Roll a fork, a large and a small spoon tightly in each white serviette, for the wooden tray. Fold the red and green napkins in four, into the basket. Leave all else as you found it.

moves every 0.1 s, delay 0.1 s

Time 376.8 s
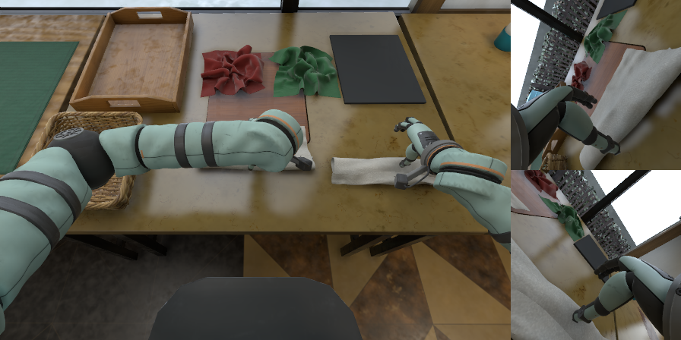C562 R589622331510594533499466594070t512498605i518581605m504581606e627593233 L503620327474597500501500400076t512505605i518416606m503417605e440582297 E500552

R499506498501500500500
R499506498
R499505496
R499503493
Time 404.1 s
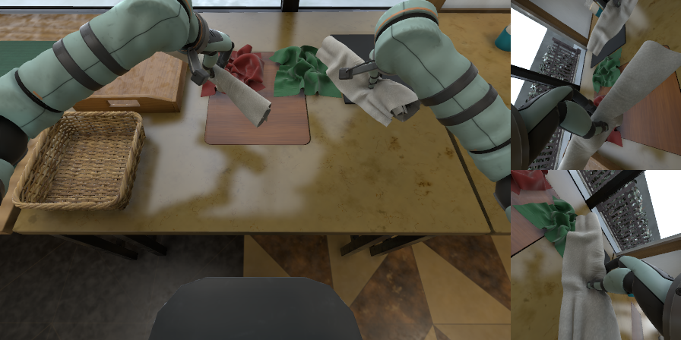C563 R570600355526597496516500599000t518545603i517560605m504541607e606581285 L485594359482597518431500428001t512473605i519461605m504459605e416567295 E500552

hold
hold
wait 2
L499497499
R500497499 L500496499
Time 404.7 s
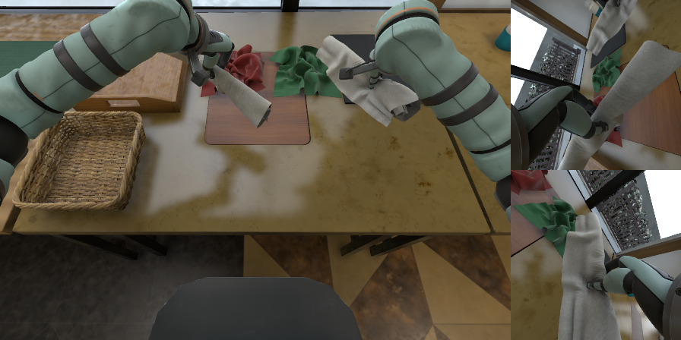C563 R570599355526597496516500599000t518545603i517560605m504541607e606581285 L485594359482597518431500428001t512473605i519461605m504459605e416567295 E500552

R500496499e499505505 Le500502504
Re499509508 L500497498e499505507
Re500511510 Le499508508
R499496499e500511511 Le499508509
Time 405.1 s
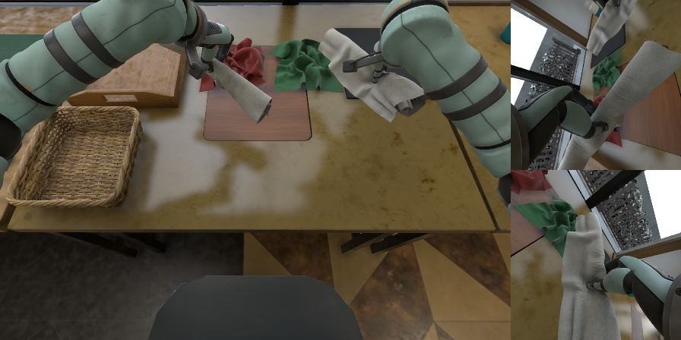C564 R570594352526597496516500599000t518545603i517560605m504541607e607579284 L485589356482597518431500428001t512473605i519461605m504459605e415564295 E500552

Re501512513 Le499509511
Re502511514 L499496498e499510512
Re503510515 Le500511512
Re504507516 Le500510513
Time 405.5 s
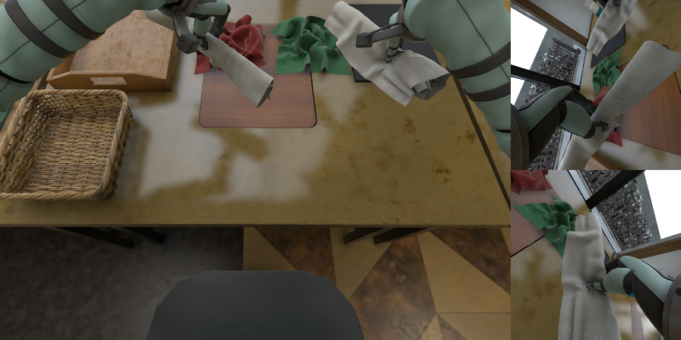C567 R570583346526597496516500599000t518545603i517560605m504541607e608573284 L485578350482597518431500428001t512473605i519461605m504459605e414558294 E500552

Re506504516 Le500510513
Re507501515 Le501510513
Re507499512 L500497499e501509511
R500498498e506498510 L500498499e501508510
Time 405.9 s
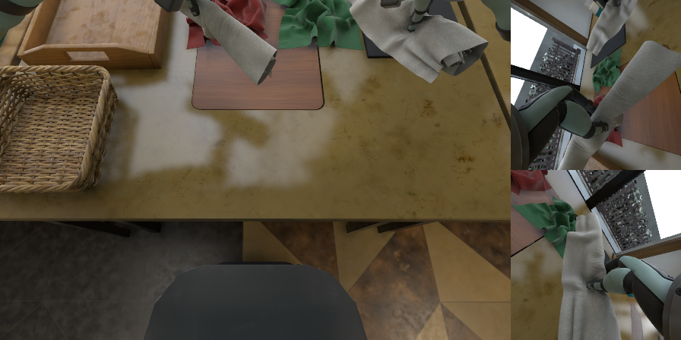C570 R570571339526597496516500599000t518545603i517560605m504541607e612561282 L485566343482597518430500428001t512473605i519461605m504459605e413550292 E500552

Re504499508 Le501507508
Re501501507 L500499498e502507506
R499498499 L500499498e502505504
hold
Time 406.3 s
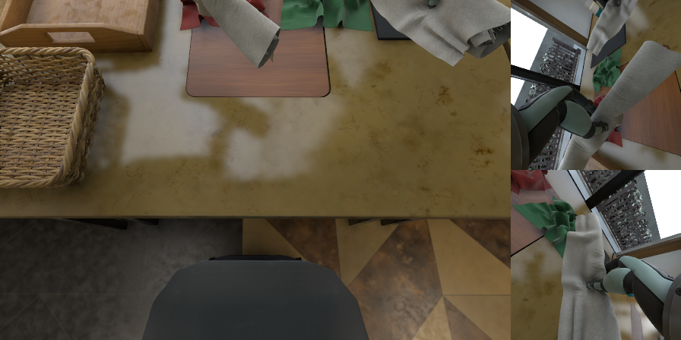C572 R570565335526597496516500599000t518545603i517560605m504541607e614554281 L485559340482597518431501428001t512473605i519461605m504459605e413545291 E500552

hold
hold
hold
hold
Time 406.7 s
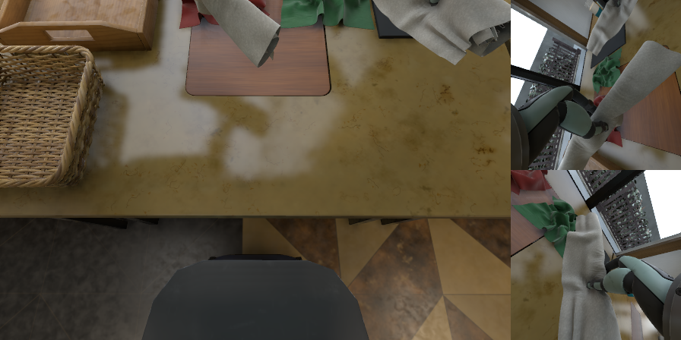C572 R570565336526597496516500599000t518545603i517560605m504541607e614554281 L485559340482597518431500428001t512473605i519461605m504459605e413545291 E500552

hold
R500498499
B502505500
B505516500
L497499500 B508527499
